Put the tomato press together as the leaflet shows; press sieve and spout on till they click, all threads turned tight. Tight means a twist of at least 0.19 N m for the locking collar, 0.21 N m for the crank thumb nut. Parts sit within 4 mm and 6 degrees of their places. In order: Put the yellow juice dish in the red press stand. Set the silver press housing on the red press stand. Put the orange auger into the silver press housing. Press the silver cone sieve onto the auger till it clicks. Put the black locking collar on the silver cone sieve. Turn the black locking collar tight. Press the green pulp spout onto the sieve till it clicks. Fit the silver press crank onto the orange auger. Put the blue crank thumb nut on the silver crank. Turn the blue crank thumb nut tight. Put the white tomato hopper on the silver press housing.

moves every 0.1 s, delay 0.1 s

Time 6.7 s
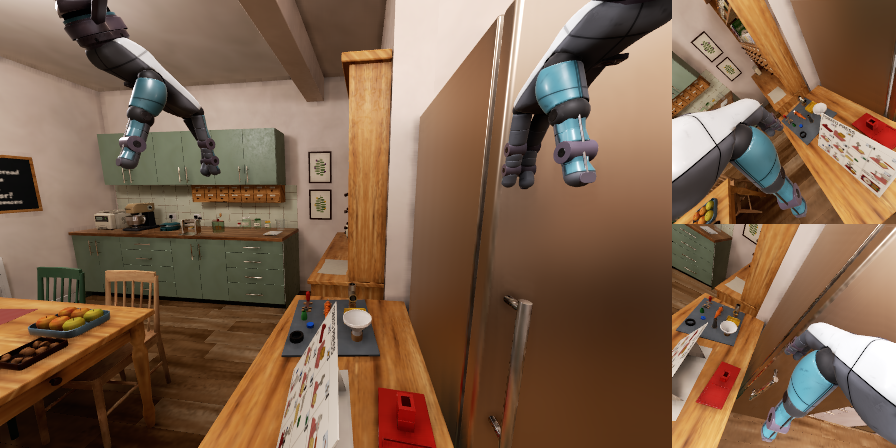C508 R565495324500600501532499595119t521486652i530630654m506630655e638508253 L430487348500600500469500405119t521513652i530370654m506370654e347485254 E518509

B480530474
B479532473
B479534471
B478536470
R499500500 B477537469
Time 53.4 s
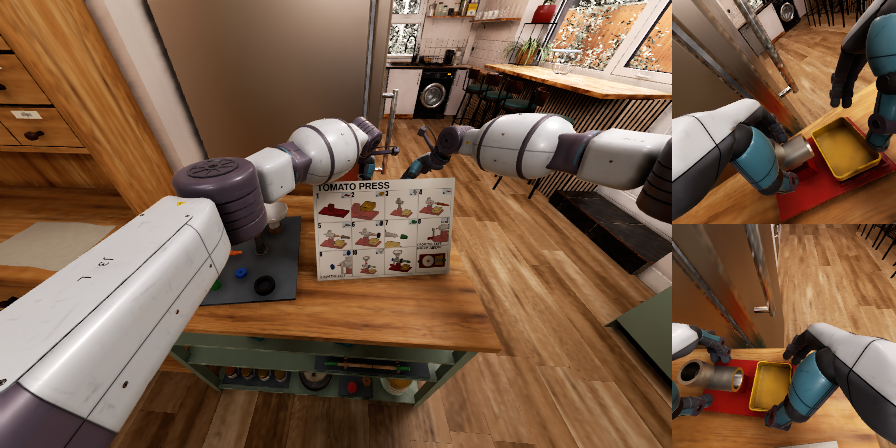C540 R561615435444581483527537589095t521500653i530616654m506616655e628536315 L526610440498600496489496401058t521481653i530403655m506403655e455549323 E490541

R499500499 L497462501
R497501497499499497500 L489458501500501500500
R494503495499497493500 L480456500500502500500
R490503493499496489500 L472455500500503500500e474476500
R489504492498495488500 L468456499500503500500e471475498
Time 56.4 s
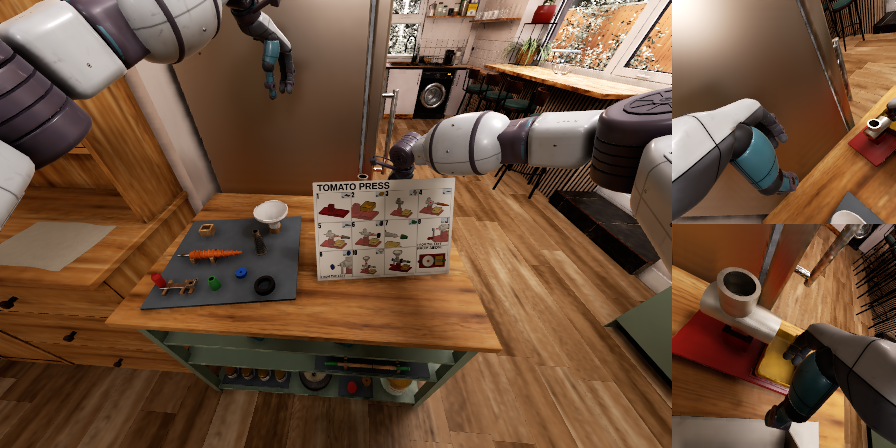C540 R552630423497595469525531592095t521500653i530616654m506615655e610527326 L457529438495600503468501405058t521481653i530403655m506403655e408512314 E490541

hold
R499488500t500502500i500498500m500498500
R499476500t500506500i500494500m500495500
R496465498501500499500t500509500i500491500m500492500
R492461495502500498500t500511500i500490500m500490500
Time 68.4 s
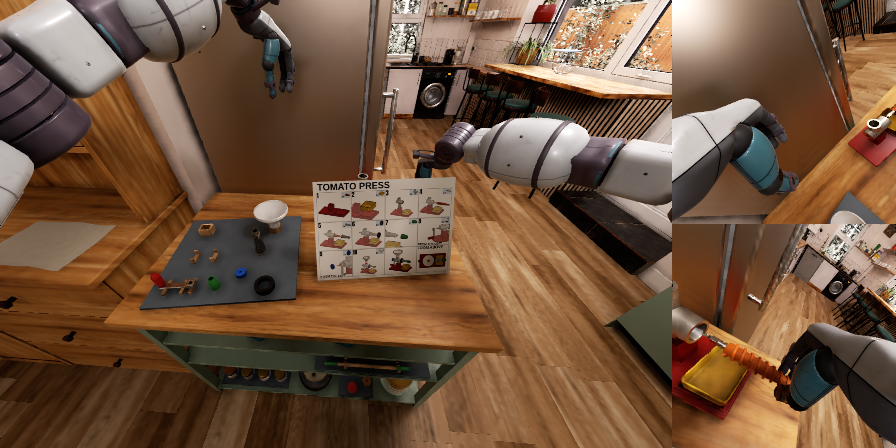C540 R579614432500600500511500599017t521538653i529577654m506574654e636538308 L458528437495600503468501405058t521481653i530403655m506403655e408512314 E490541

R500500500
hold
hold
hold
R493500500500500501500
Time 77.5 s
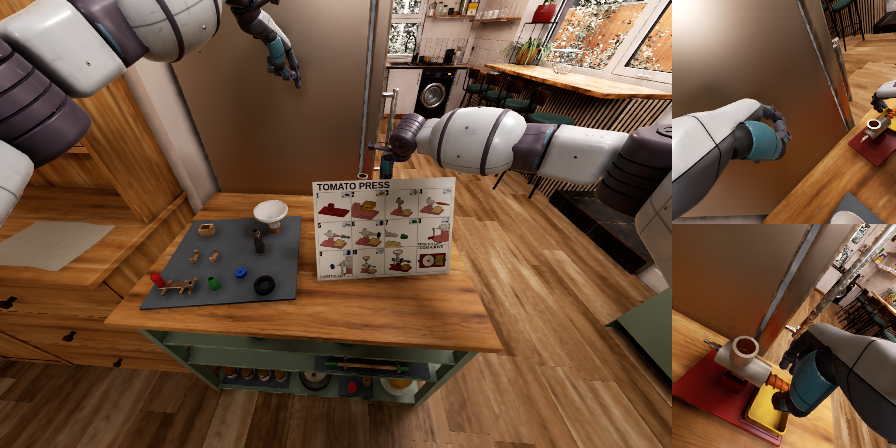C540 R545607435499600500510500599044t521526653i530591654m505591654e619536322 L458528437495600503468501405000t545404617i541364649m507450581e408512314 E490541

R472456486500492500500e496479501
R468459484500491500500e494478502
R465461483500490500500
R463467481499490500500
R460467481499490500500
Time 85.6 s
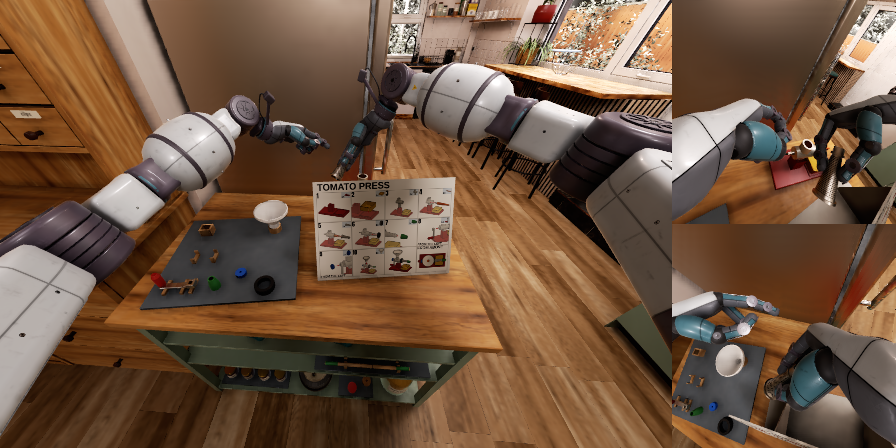C540 R508578415446564446495562578016t522540652i530577654m506576654e606536329 L484579427574563478480490403000t545405617i541364649m507450580e396562309 E490541

R552507516489513505500 L524541492494496483500
R550511514489513504500 L526543492494497483500e512545489
R549511514489513505500 L528539493494497483500
R547512512489513505500 L529532494495497486500
R546513512490513505500 L529525494496498490500
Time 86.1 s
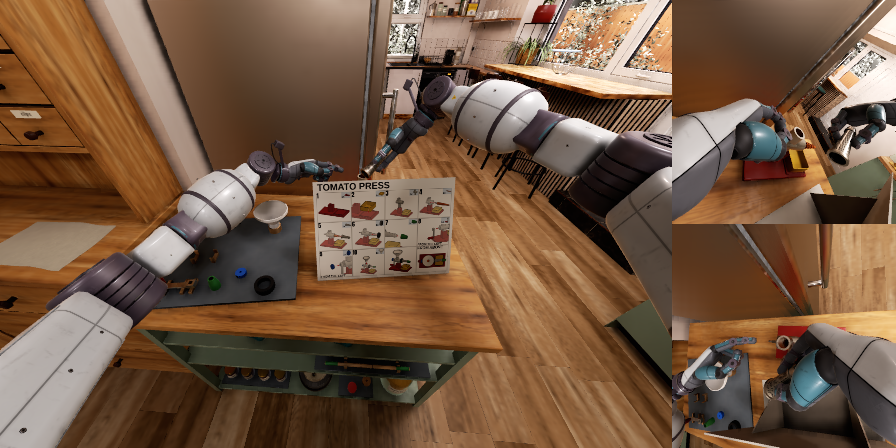C540 R535582423427547450506577564016t522540652i530577654m506576654e614541325 L499600423591535477482484403000t545405617i541364649m507450580e401586304 E490541

R543515510490513505500t502527490 L526515495
R541516510490514505500e508508495 L519508497499500498500
R538517509490514505500e507508495 L510503499
R536518507490514505500e507511495
R532519506490513505500e505511496
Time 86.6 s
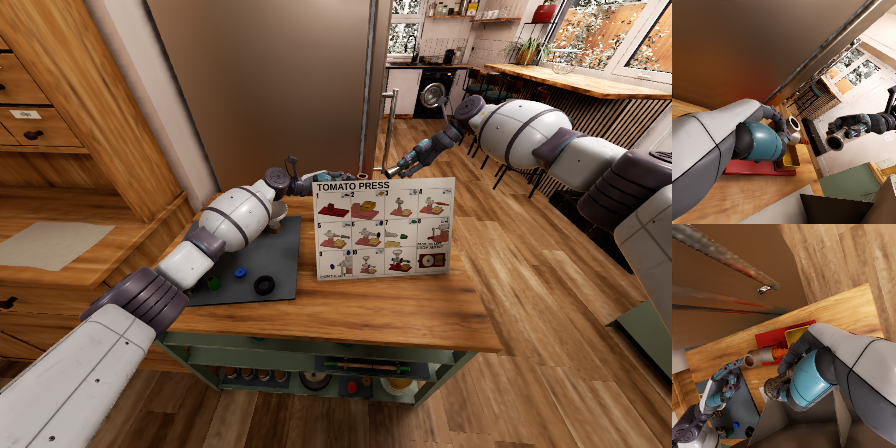C540 R557590429412531464512588545016t521540652i530577654m506576654e619546321 L509605421593527477481483403000t545405617i541364649m507450580e408595302 E490541

R530521505490513506500t502524491i500482493m500492497 L500500500
R527520505490514506500t501518494i500486495m500494498
R525521503490514505500
R520522502490514505500
R516523500490513505500
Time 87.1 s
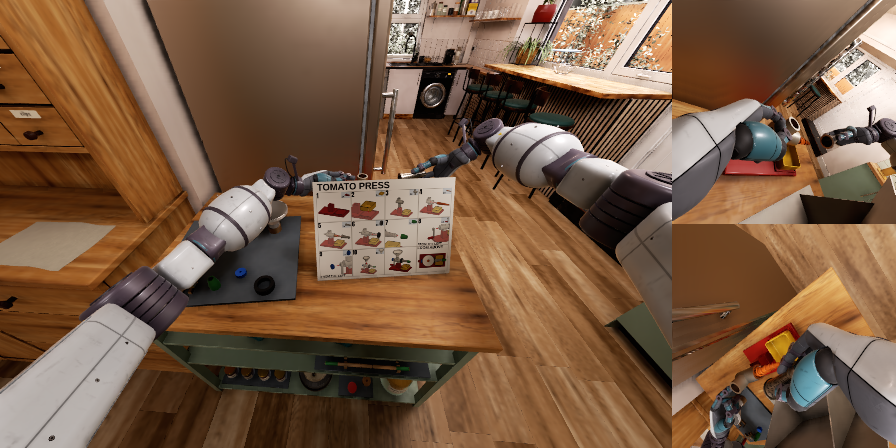C540 R571601432403516484512596524016t521540652i531577654m505576654e622553318 L509605421593528477481483403000t545405617i541364649m507450580e409594302 E490541

R512522499490513505500
R510521499491513505500
R506520497492512505500
R504519497492511505500
R501516498493509504500
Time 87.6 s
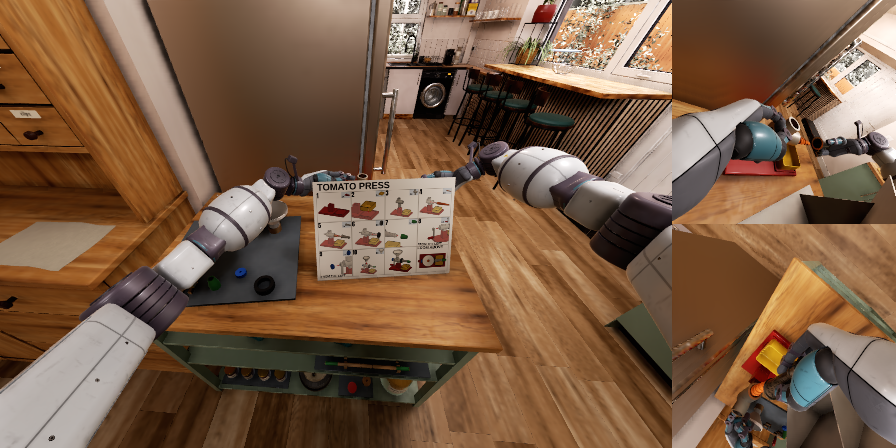C540 R576612432400505506506600506016t521540652i531577654m505576654e627560313 L509605421593528477481483403000t545405617i541364649m507450580e409594302 E490541

R498512499495507503500
hold
hold
hold
hold
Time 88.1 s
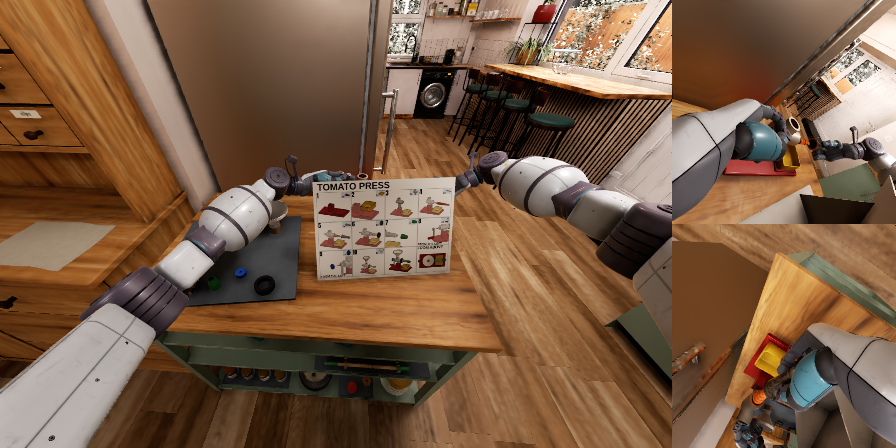C540 R576616432401502514502600499016t521540652i531577654m505576654e630563311 L509605421593527477481483403000t545405617i541364649m507450580e409594303 E490541

hold
R496502499500503499500
R491503498500505499500
R485502499500504500500t502519494i499485495m501493497
R478500502t502518494i499486495
R474500504m501494497e494497506
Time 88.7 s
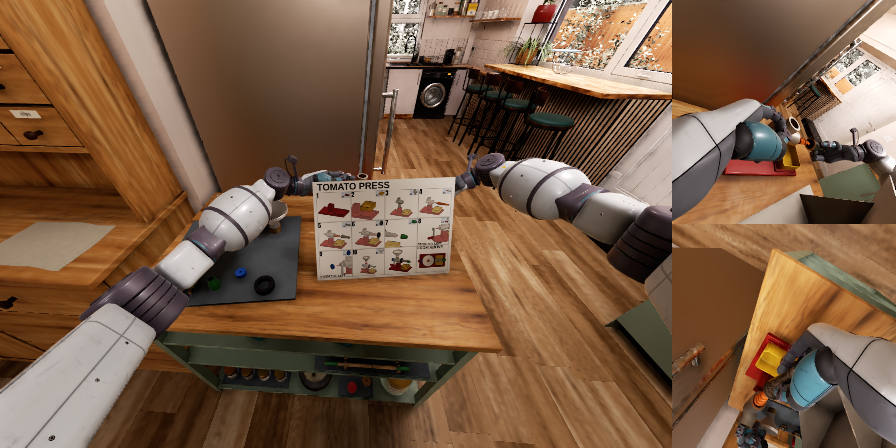C540 R573617432402503518503600499016t521540652i531577654m505576654e632563308 L509605421593528477481483403000t545405617i541364649m507450580e409594303 E490541

R474500504
R477499503t502521493i499484495m500493497
R481501502t502520494i499485495
R490500501t502518494i499486495m500494497
R497500500m501494498
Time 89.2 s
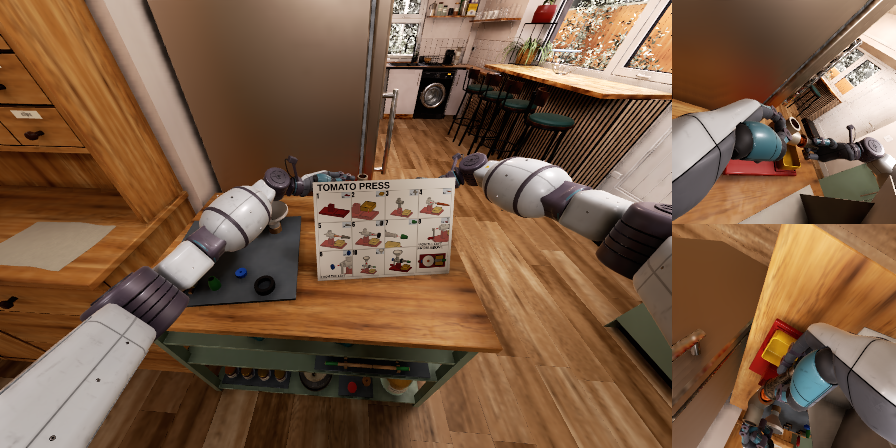C540 R560617434402503519503600499016t521539652i530576654m505576654e629563311 L509605421593527477481483403000t545405617i541364649m507450580e409595303 E490541

hold
hold
hold
R494499500t504528490i499481493m500491496
R489499500500501500500t504530489i499479492m500490496
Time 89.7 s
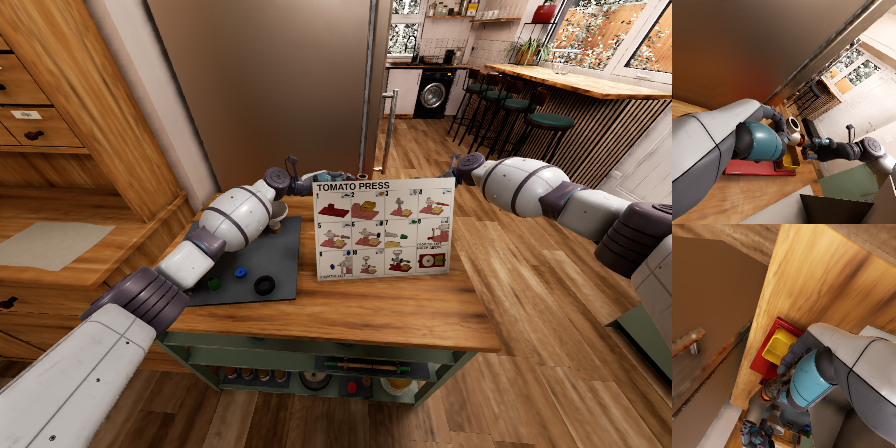C540 R559617434402503519503600499017t521539652i530576654m506576654e629563311 L509605421593527477481483403000t545405617i541364649m507450580e409594303 E490541

R486499501t504532487i499477491m501488495
R487500501t504532488
R490500501t505536485i499474489m501487495
R493500501t506540482i498471488m501485494
R495499501t506544478i497468485m501483492
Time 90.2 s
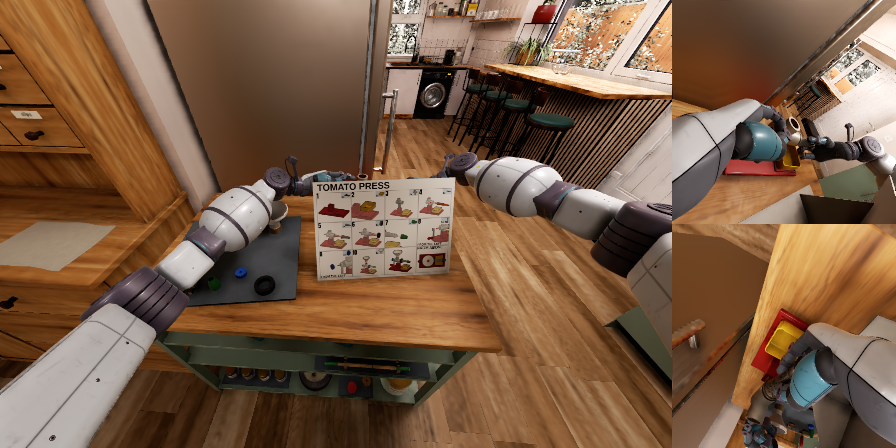C540 R553617434402503519503600499015t521540652i532576654m506575654e628563312 L509605421593527477481483403000t545405617i541364649m507450580e409594303 E490541

R494499501t507544478i495470486
R492499501 L502500499
R491500501 L504500498
R490500501 L504501498
R487499501 L504501499
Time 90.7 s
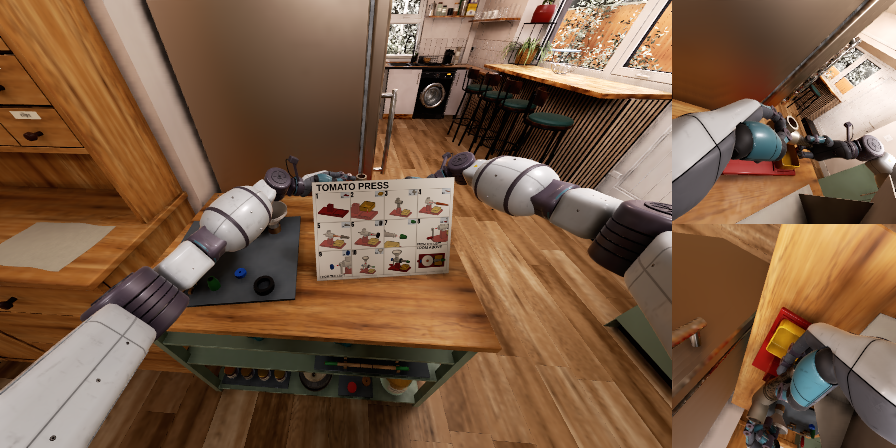C540 R551617435402503520503600500014t520541652i531575654m505575654e627563313 L510605421593528477481483403000t545405617i541363649m507450580e408595303 E490541

R485499501 L506501498
R483499501 L507500497i500501501
Li500502501
hold
Li501504502
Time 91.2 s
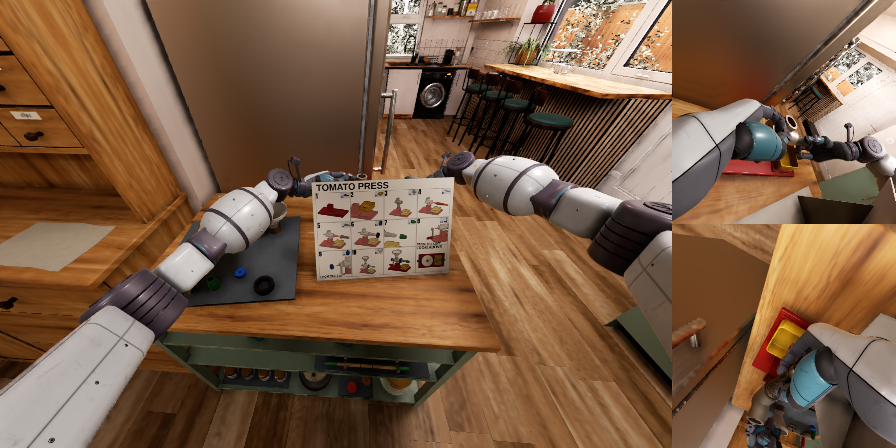C540 R551617435402504520504600499015t520540652i531575654m505575654e627563313 L511605421594528479484483403000t545405617i539361649m507450580e407595302 E490541

Li501505502
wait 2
R487500501t503524492i499484494m501491497 L497500500
R491500500500500501500t501500500i500499500m500499500 L490499501i501505502
R496500500t500499500i500501500m500501500 L484497502i501505501e495494501
R499501500499500500500 L481497502i500500499
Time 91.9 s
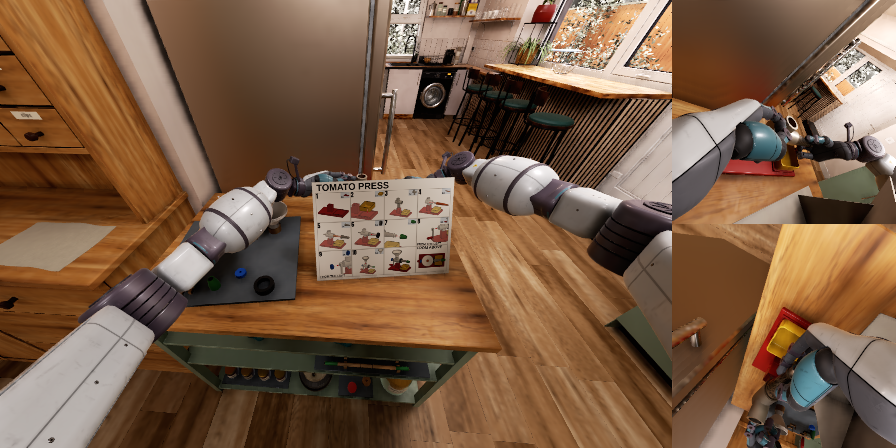C540 R551616435402504520504600500016t520538653i531575654m505575654e627563313 L509605421594527478482483403000t545405617i540366650m507450580e407595302 E490541

R500500500i500501500m500502500 L481497502i500497499
R500500500500500500500t500501500i500501500m500502500 L485497502
Rt500497500i500505500m500505500 L492498502
Rt501492500i499509500m500510500 L498499501
Rt502489500i499513499m501511500
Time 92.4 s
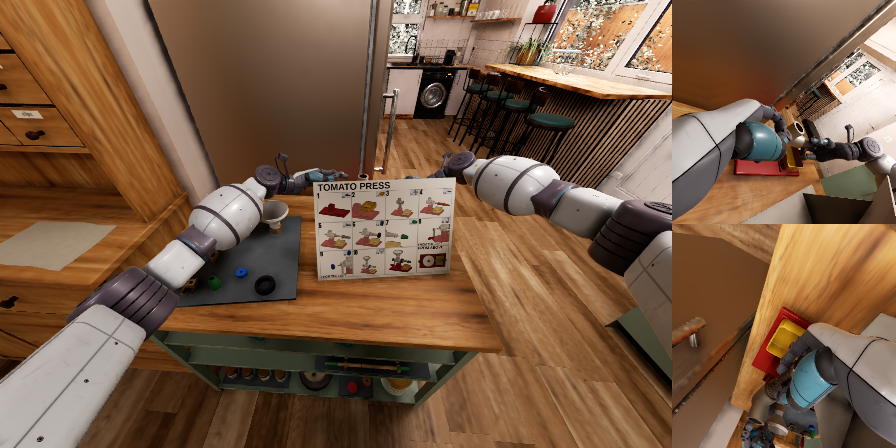C540 R552617435402504520504600499022t520536653i531579655m505579654e627563313 L502603422593528477481483403000t545405617i541364650m507450580e405593302 E490541

Rt501493500i499507500m501507500
hold
hold
hold
R509500498
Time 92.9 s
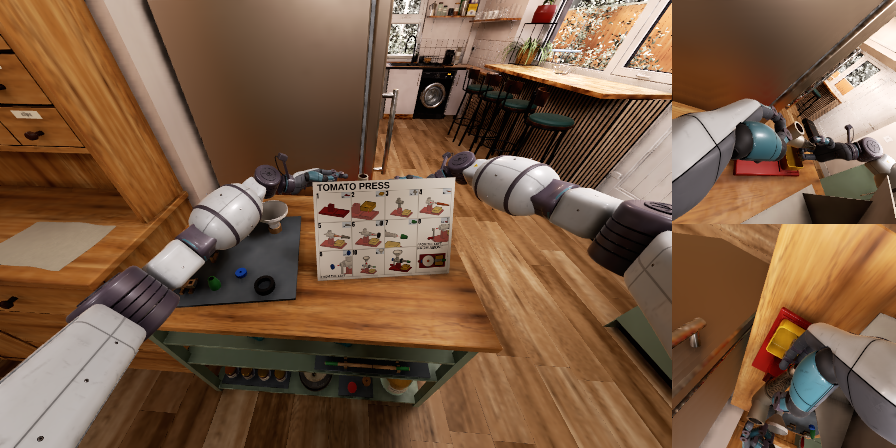C540 R552617435402504520504600499042t521527653i530589654m506589654e627563313 L502603422593527477481483403000t545405617i541364650m507450580e405593302 E490541

R519499496
R528499494
R531499494
R532499494e511495492
R530499494
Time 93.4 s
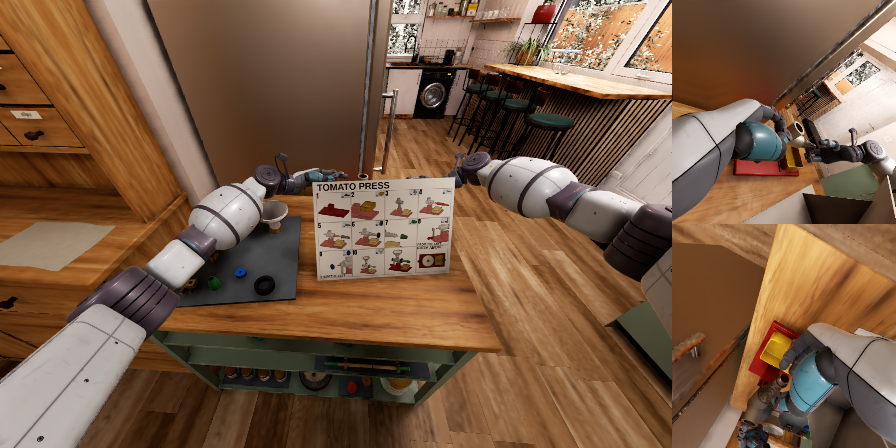C540 R564616432402504520504600499042t521527653i530589654m506589654e631563309 L502603422593528477481483403000t545405617i541364650m507450580e405593302 E490541

R526499495
R520500496
R510500497
R503500499
hold
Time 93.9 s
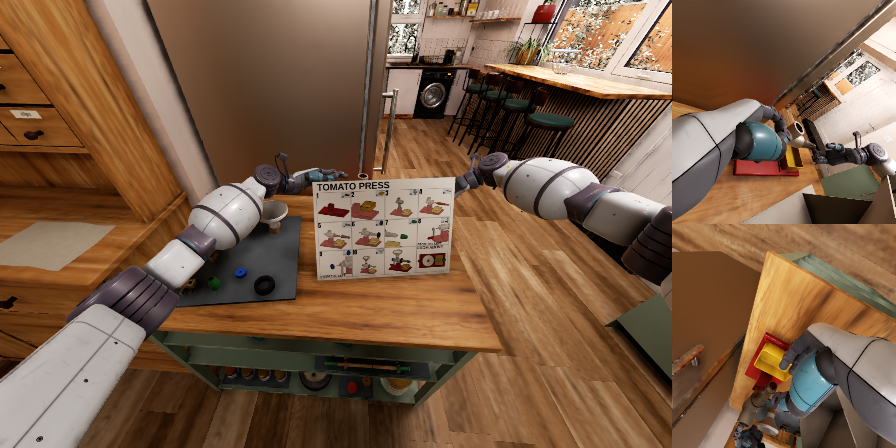C540 R575616430402504520504600499042t521527653i530589654m506589654e635561306 L502603422593528477481483403000t545405617i541364650m507450580e405593302 E490541

hold
Rt500499501i500502501m500499500
Rt500491502i498512502m500489495
Rt500477503i495526502m501475475
Rt500467499i493533498m502468453
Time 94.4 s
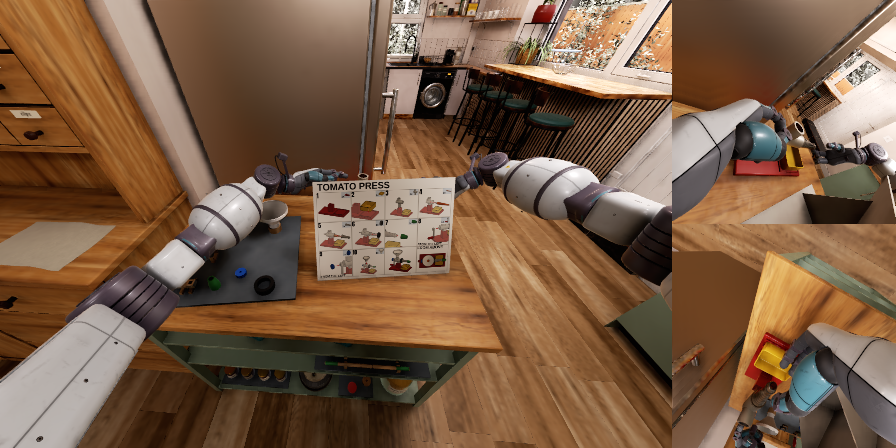C540 R575616430402504520504600499048t521521654i529597656m506581650e635561306 L502603422593527477481483403000t545405617i541364650m507450580e405593302 E490541

Rt501470497i494527496m502478454
Rm501492472
Rm501498488
Rm500500493
Rm500501494
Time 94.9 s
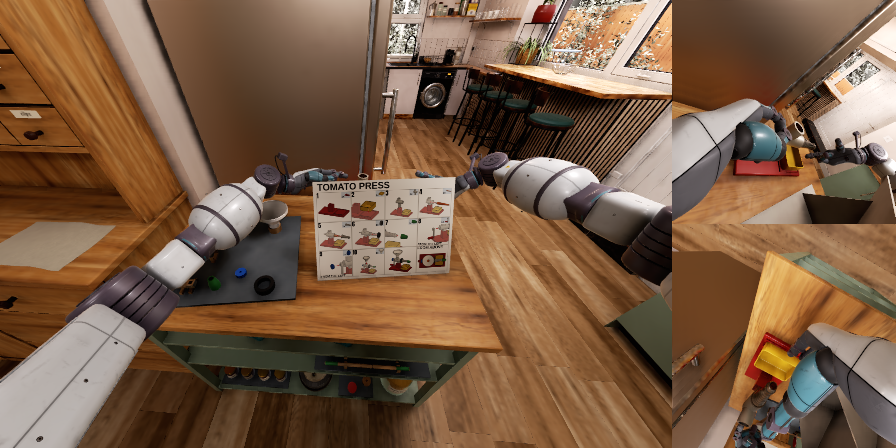C540 R575616430402504520504600499084t522487652i522628653m508553598e635561306 L502603422593527477481483403000t545405617i541364650m507450580e405593302 E490541

hold
hold
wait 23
R493490497500501496500t500507501i500497501 L490494499501500503500
R485478494499501492500t500510501i500494501 L479488497501500506500
R477463490499501488500t500512501i500491501 L466481495501500510500
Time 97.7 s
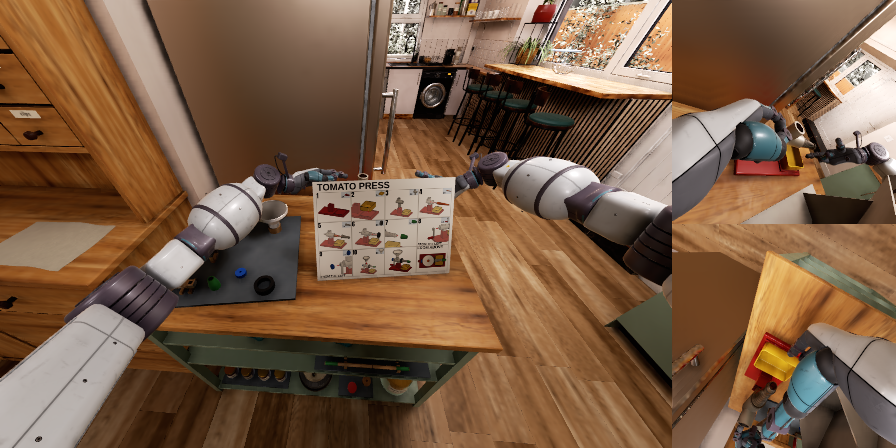C540 R573615429402506520506600499083t522488652i522628653m508555593e636560305 L500603421593529477481483403000t545405617i541364650m507450580e403592301 E490541

R470457487498501485500t499511500i499491500 L458481494501500512500e467472496
R467454485498502484500t499510500i499493499 L453479495502500512500e465469494
R465456485498502483500t500506500i500496498 L452483495502500512500e468472492
R465458484499501483500t500506500i500495499 L452485496501500512500e472475492
R463459483499501483500t500505500i500497500 L452486495501500512500e474476491
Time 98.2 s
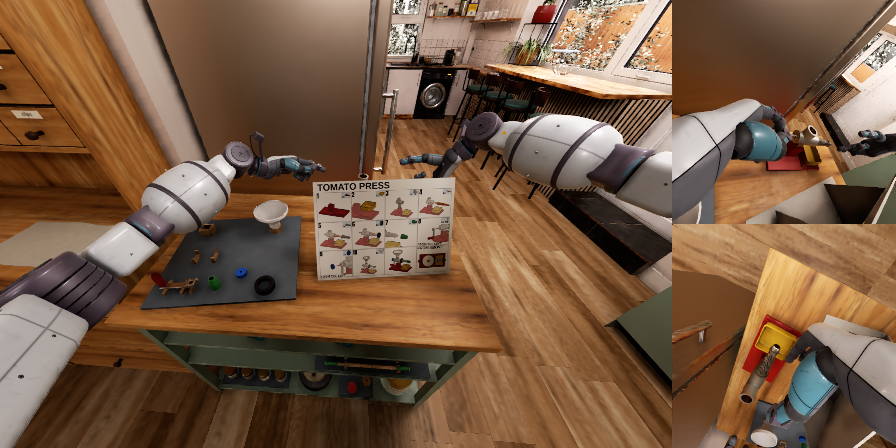C540 R559594423408532523532595496058t521505653i521612655m508555593e641543304 L478594419585548479486482403000t545405617i541364650m507450580e387579299 E490541

R461462480499501484500i500495500 L451488495501500512500e476478490
R458463479500501484500t500504500i500495500 L451488495502501511500e478479490
R457468477500501483500t501520499i502480499m500500497 L451491494502501511500e479480490
R455471476501501483500t501500500i500499500m500499500 L451492495501500511500
R454475474501501484500t500495500m500500501e473470519 L451493495501500512500
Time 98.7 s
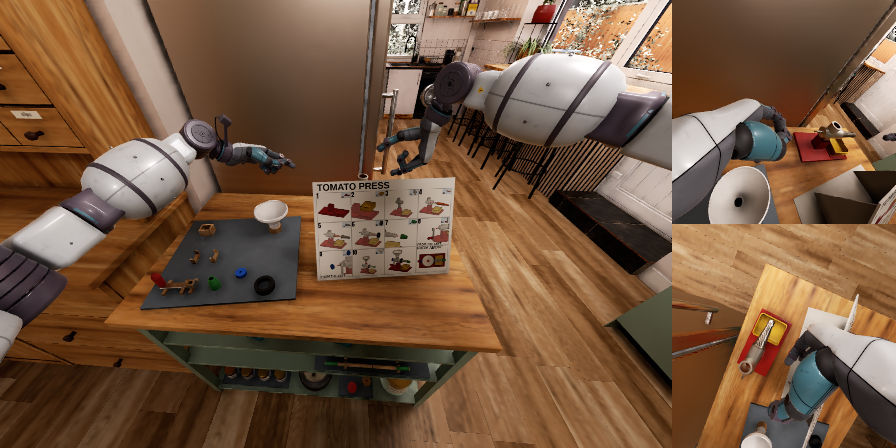C540 R539574413423558527559581495042t521515653i522601655m508555592e634527309 L451588416574565481490482402000t545405617i541364650m507450580e373567293 E490541

R454478472501500484500m500500502e468469519 L451496495501500512500
R453482471502500484500 L451497495502500512500
R452488469503500485500 L451500494501500512500e485486488
R452491468504499486500 L451498495502500512500e486483489
R453497466505499486500 L452502495502500513500e487486489
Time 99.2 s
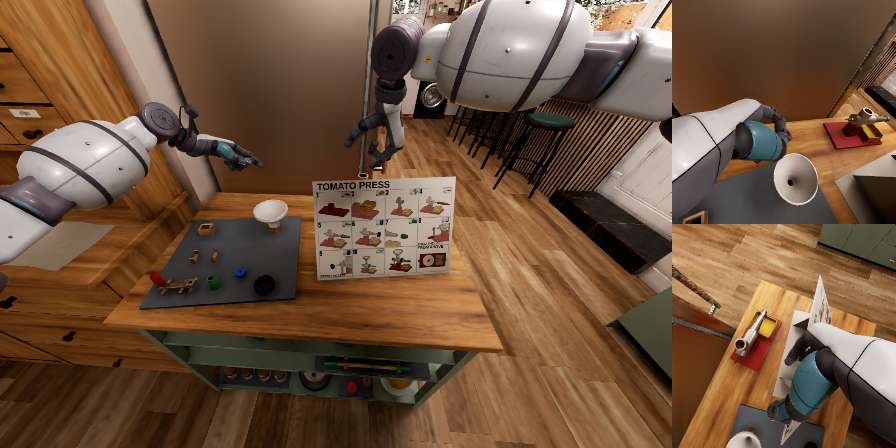C540 R515563398443576532579561497049t522511653i521605655m508554593e618511318 L424586413558580483494483402000t545405617i541364650m507450580e364559287 E490541

R455504466506499487500 L454507494501500513500e489490490
R455506466506499488500 L457506495501500512500
R457512466506498489500 L466506497501500510500
R459517466507497490500 L477506498501500508500
R462521466509497491500 L489503499501500505500
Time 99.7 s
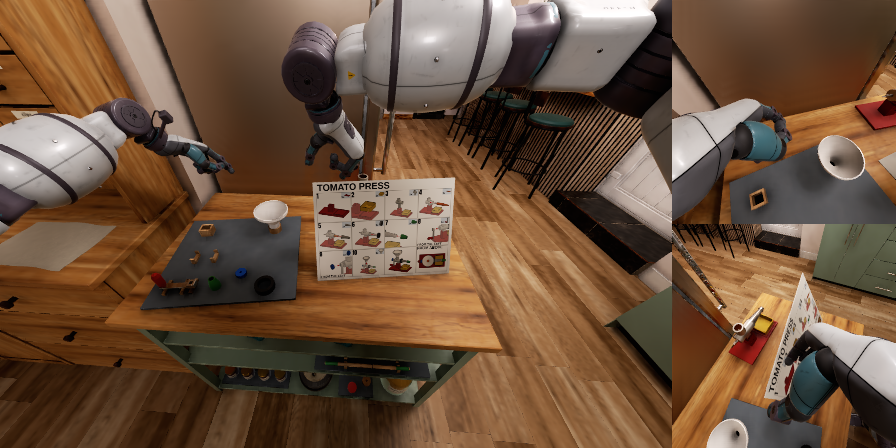C540 R492566380460583540591541505049t522510653i521605655m508554593e595502328 L399590411540590485498485401000t545405617i541364650m507450580e359555282 E490541

R464525466509496492500
R466529467509495494500e453499510
R468532468510495495500e451502509
R471535469510495495500e453511510
R473538470510494496500e449506506
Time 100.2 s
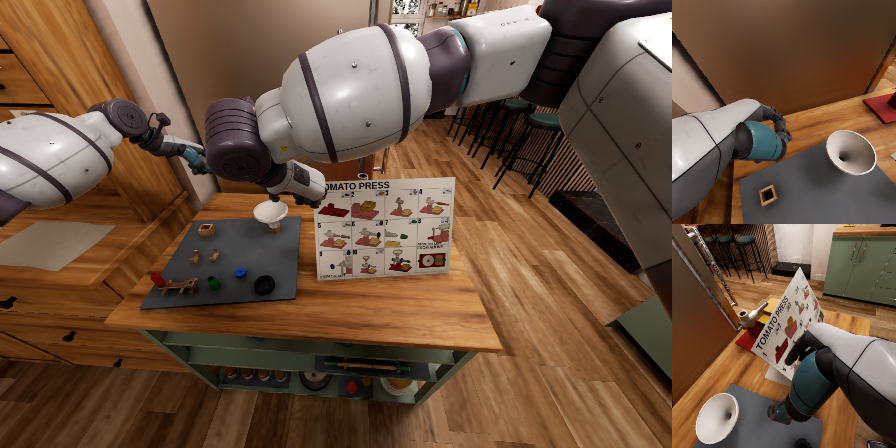C540 R472580362468579552595526519049t522510653i521605655m508554593e569500334 L396590411536592486498485401000t545405617i541364650m507450580e358554281 E490541

R476543472511493496500e447507504
R479542474512493497500e450515504
R482547474511493498500e451526504
R484548477512492498500
R487550479512491499500
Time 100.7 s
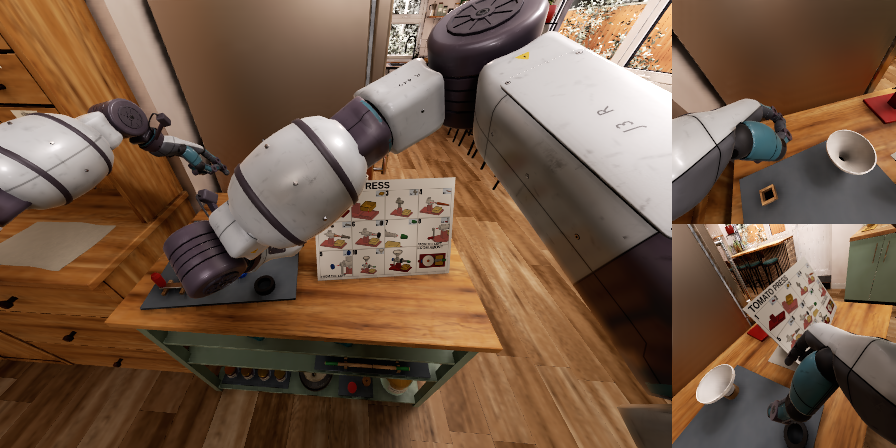C540 R460602348465569564593515535049t522510653i521605655m508554593e542508337 L396590411536592486499485401000t545405617i541364650m507450580e358554281 E490541

R489551480512491499500
R491550482513491500500e472558502
R494548484512491500500e489574503
R498541488509493500500e500566502
R499528493507495501500e501546499
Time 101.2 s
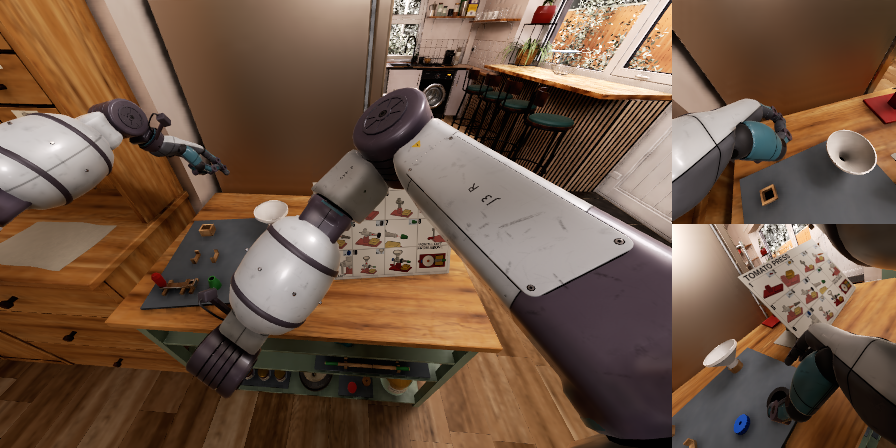C540 R453628337454554571585503552049t521510653i521605655m508554593e524536338 L396590411536592486499486401000t545405617i541364650m507450580e358554281 E490541

R499514496504497501500e502524499
R500505498e501510499
hold
hold
R500500501500500500500
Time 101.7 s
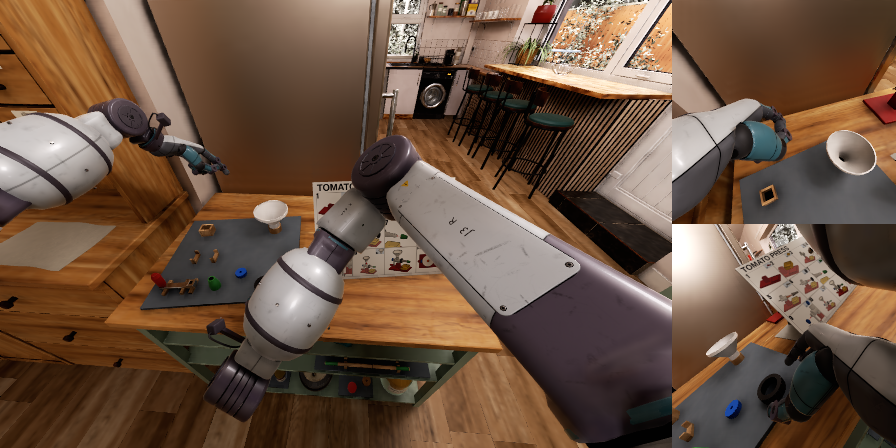C540 R452636335450548572582500557049t521510653i521605655m508554593e524548338 L396590411536592486499486401000t545405617i541364650m507450580e358554281 E490541

hold
hold
R500499500
R499500501
R496503506
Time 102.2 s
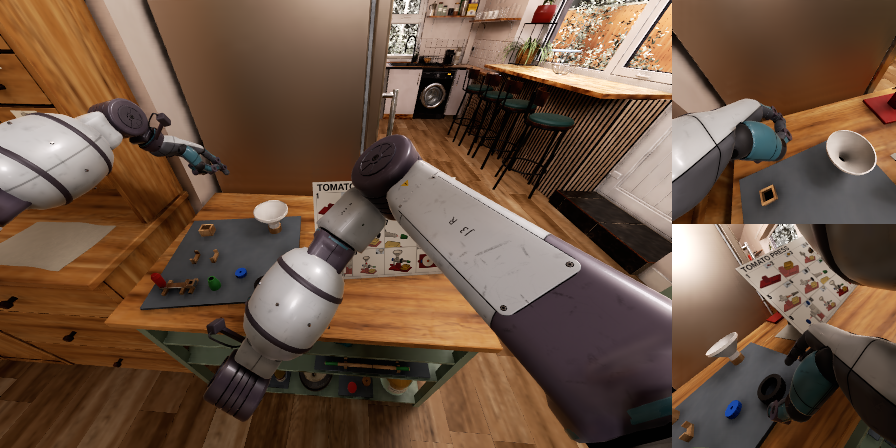C540 R452635335450548572582500557049t521510653i521605655m508554593e524548337 L396590411536592486499485401000t545405617i541364650m507450580e358554281 E490541

R492506510
R491507512e503509500
R491508513e504510500
R492508512e501506500
R493506510
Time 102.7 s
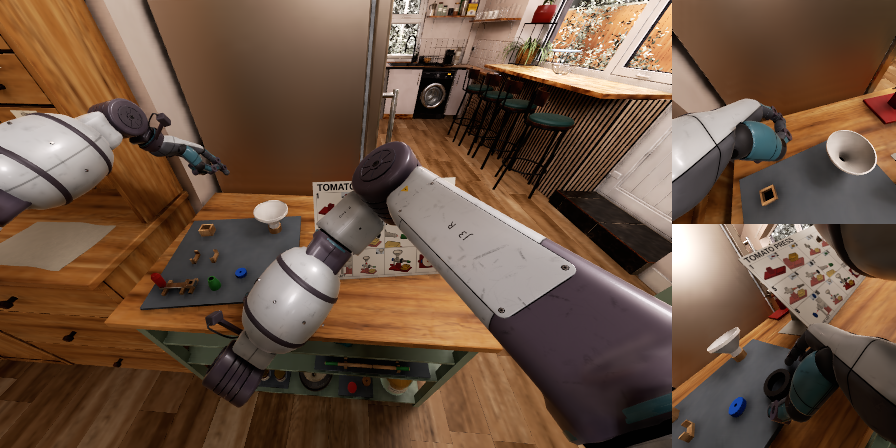C540 R448639341451548572583500556049t521510653i521605655m508554593e525551337 L396590411536592486499485401000t545405617i541364650m507450580e358554281 E490541

R496504505
R499501502
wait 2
Rt499503500i500499500
Rt499506500i500495500
Rt499509500i500492500
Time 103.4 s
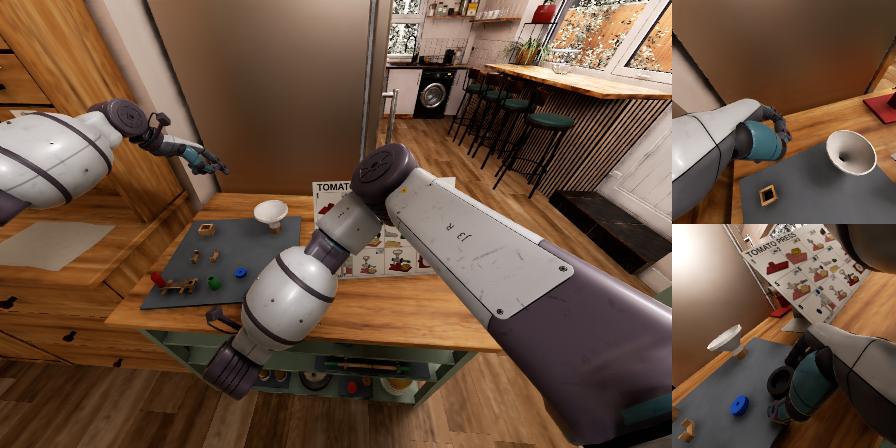C540 R447640343450548572582500557048t522511653i521605655m508554593e524552337 L396590411536592486499486401000t545405617i541364650m507450580e358554281 E490541

Rt499511500i500490500
Rt499511500i500489500
Rt499499500i500499500
Rt500505499i501493499m500500498
Rt500512498i502486498m500499496
Rt500518497i502482497
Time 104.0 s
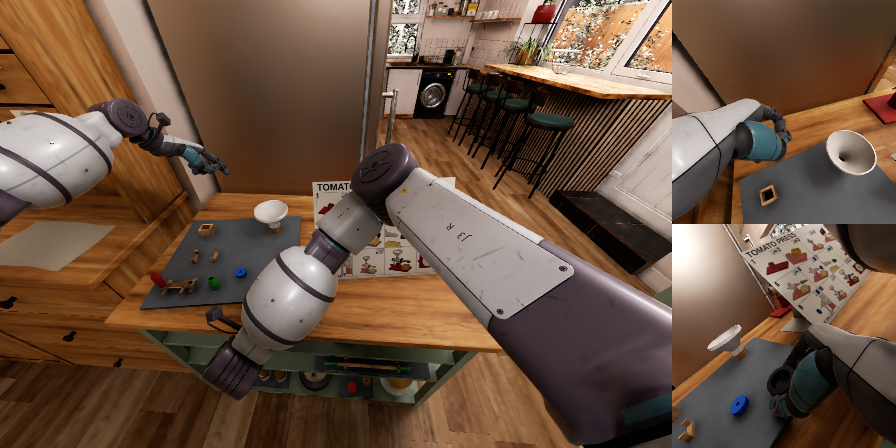C540 R447640343450548572582500557034t522520653i522595655m508554593e524552337 L396590411536592486499485401000t545405617i541364650m507450580e358554281 E490541

Rm500500496
Rt500520497i502481497m500500496
Rt501520497m500500496
Rm500500496
R500498501m500500496
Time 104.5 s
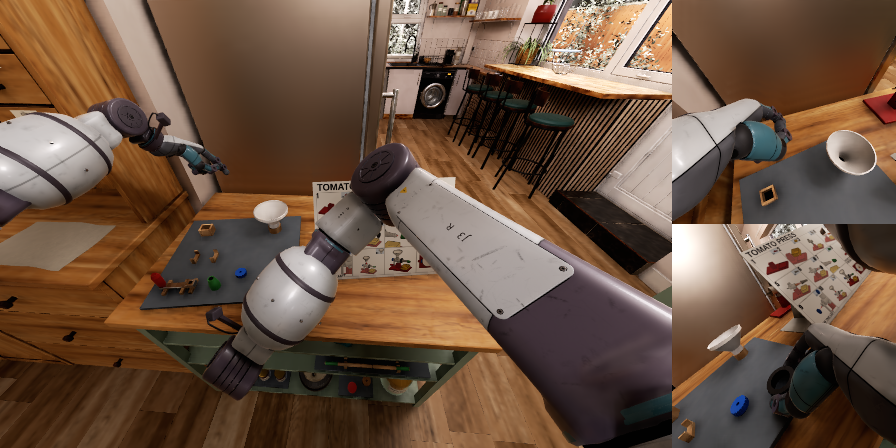C540 R447640343450548572582500557032t522521653i522593655m508554586e524552337 L396590411536592486499486401000t545405617i541364650m507450580e358554281 E490541

R501488502
R504476504499500501500m500500496
R511465510497500504500
R517457515495499506500
R520454518494499507500m500502499
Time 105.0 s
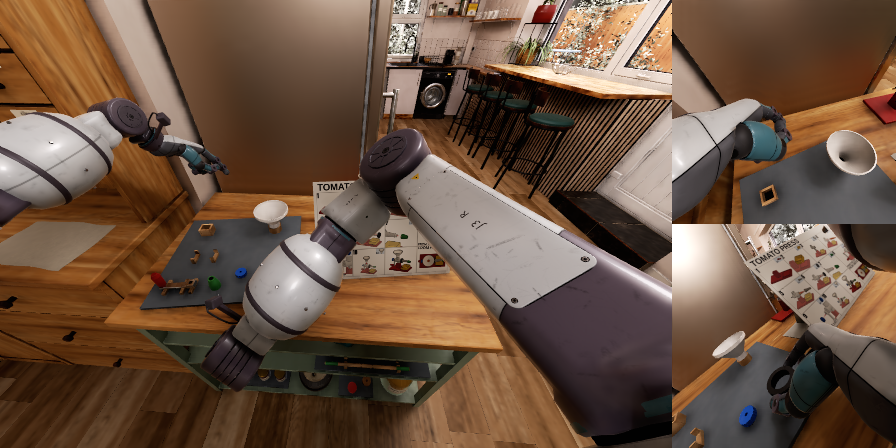C540 R449631345449549571582503556032t522522653i522593655m508554580e530544339 L396590411536592486499485401000t545405617i541364650m507450580e358554281 E490541

R521453518494499507500
R522453519494500507500
R522454520494500508500e554463496
R523456520494500508500
R525456520494500507500
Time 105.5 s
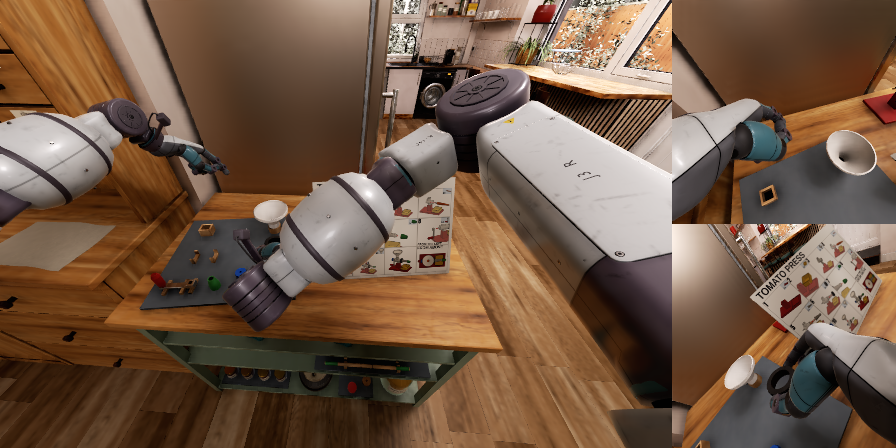C540 R460606355442549565580521556032t522522653i522593655m508556579e558524340 L396590411536592486499485401000t545405617i541364650m507450580e358554281 E490541

R528458521494500507500
R529459523494501508500e560477482 Le500500501
R530461523493502508500e557479479
R530462523493502508500e557485477 Le499498500
R532463524493502508500e556489475
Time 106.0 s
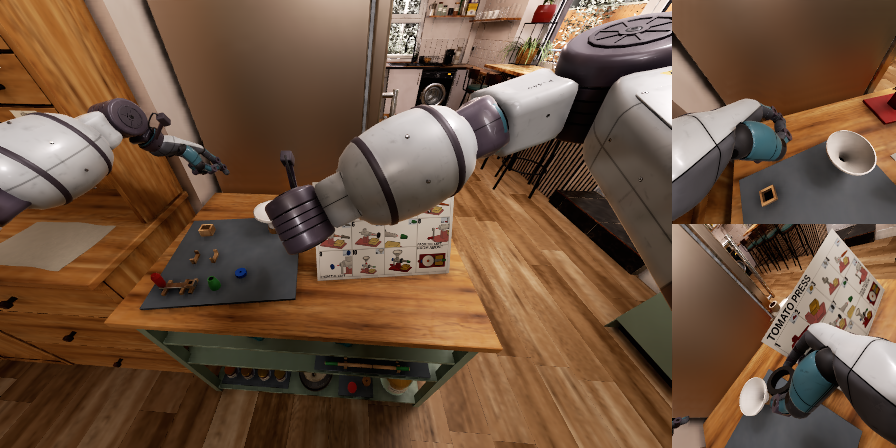C540 R475583366437548560577538551032t522522653i522593655m508556579e590509332 L396589410536592486499486401000t545405617i541364650m507450580e358554281 E490541

R534463525494502509500e552491473
R536470524493503509500e549496473
R536470526493504509500
R537472527492504508500
R539475527492504508500
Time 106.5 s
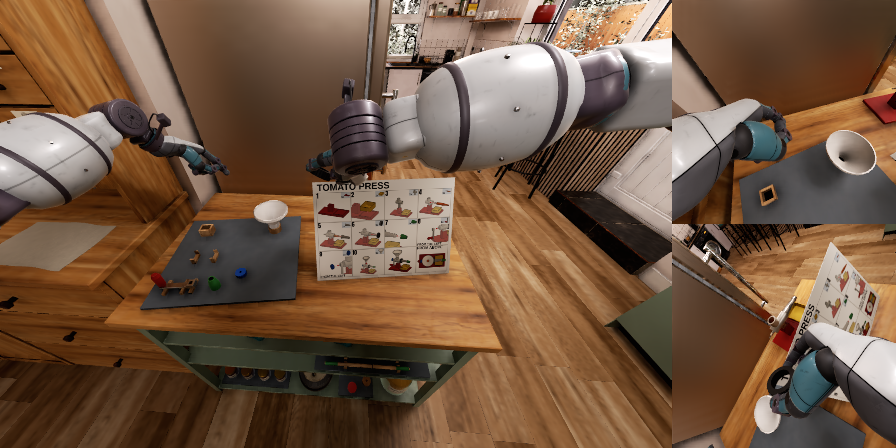C540 R493565380432545558572556540032t522522653i522593655m508556579e617507318 L396590411536592486499486401000t545405617i541364650m507450580e357553281 E490541

R540477527492505509500e532504476
R542480527492506509500e526502478
R543484528491507509500e524505480
R543488529491508509500e521507483
R543493529491509509500e517508486
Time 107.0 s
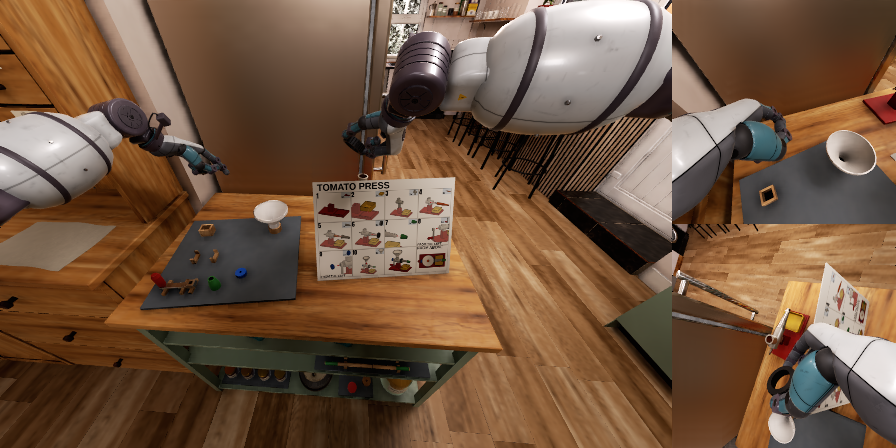C540 R515554395431543558565573523032t522522653i522593655m508556579e634509305 L396590411536592486499486401000t545405617i541364650m507450580e358553281 E490541

R543496529490509509500e513507489
R544504528489510509500e511511492
R542507527490511509500e508508494
R540514525490512509500
R536516524489512509500
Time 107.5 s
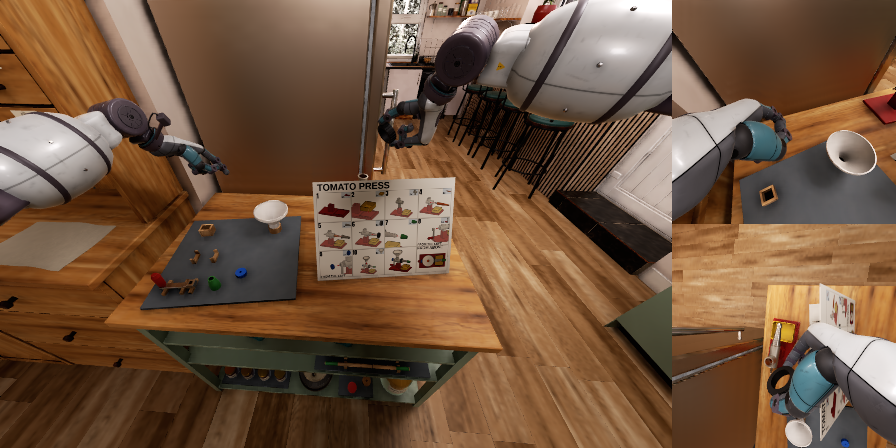C540 R539554410435543562553585496032t522522653i522593655m508556579e640514300 L396590411536592486499486401000t545405617i541364650m507450580e358553281 E490541

R533522522489512508500
R531525520490512507500
R528530518489513507500
R525533516489513507500e496508506
R521537514489513507500e495508507
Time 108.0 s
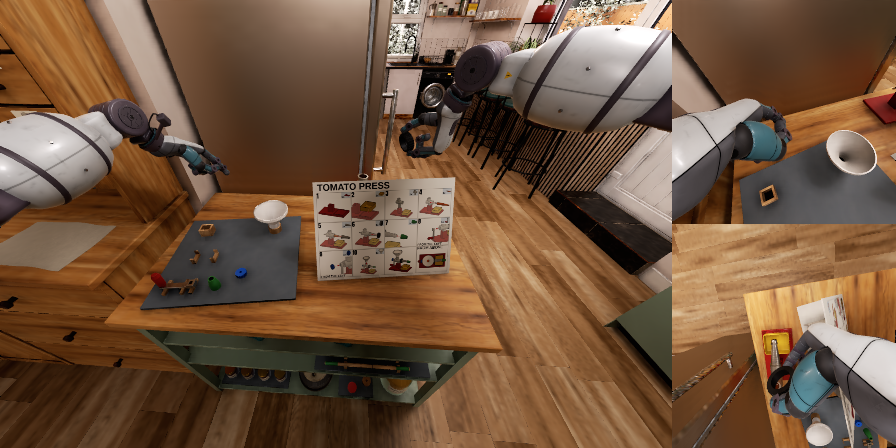C540 R557566422442547567535588468032t522522653i522593655m508556579e641520301 L396590411536592486499486401000t545405617i541364650m507450580e358553281 E490541

R517540513489513507500e494510508
R514543511489513506500
R511544509490512506500
R509546507490512506500
R506546506490512505500
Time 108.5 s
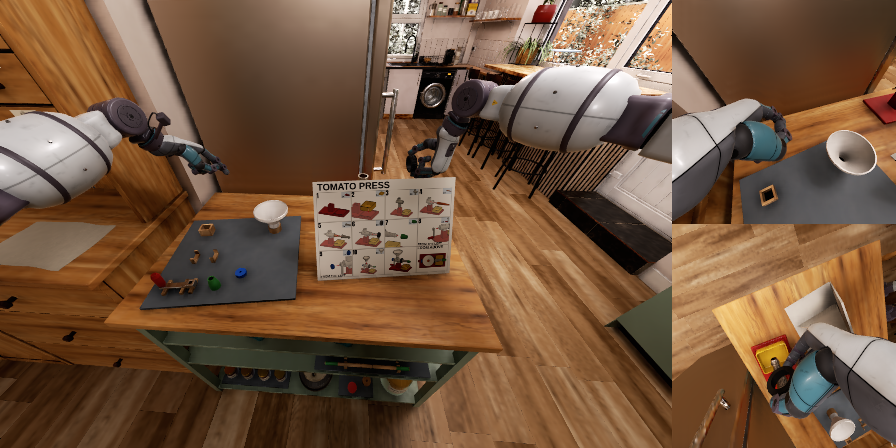C540 R567588428452554569513582445032t522522653i522593655m508556579e637526306 L396590411536592486499486401000t545405617i541364650m507450580e358553281 E490541

R503545504491511505500
R501542503491510505500e490515510
R499534502493508503500e490509509
R497523502495506502500
R498511501
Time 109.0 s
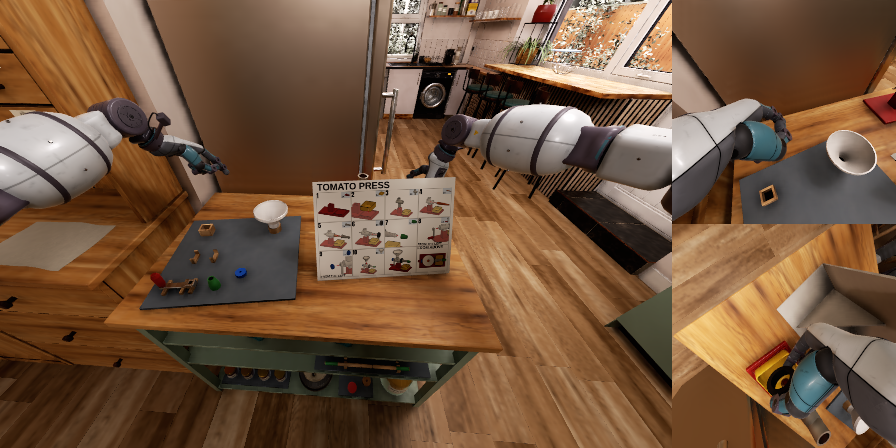C540 R568612430461562568494572431032t522522653i522593655m508556579e632534312 L396590411536592486499485401000t545405617i541364650m507450580e358553281 E490541

hold
hold
hold
R500500500
hold
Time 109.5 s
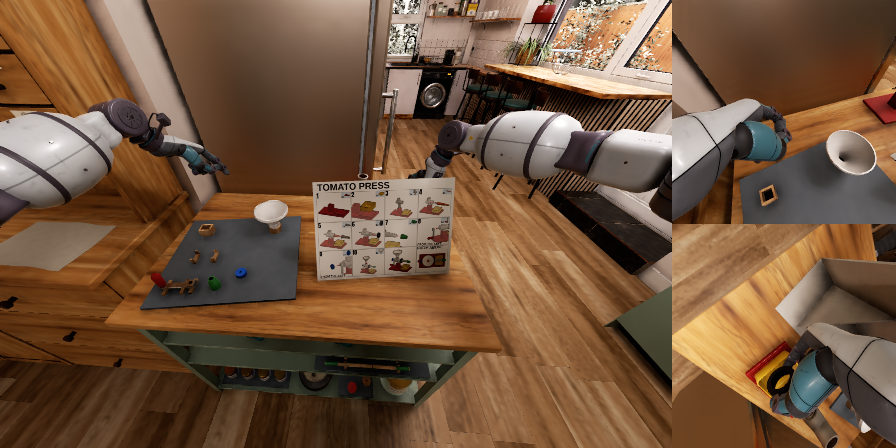C540 R568615431462563568492571430032t522522653i522593655m508556579e631536313 L396590411536592486499486401000t545405617i541364650m507450580e358553281 E490541

hold
R494501499500500502500
R488502499500500504500
R481502501
R477500503501500501500
R475500504
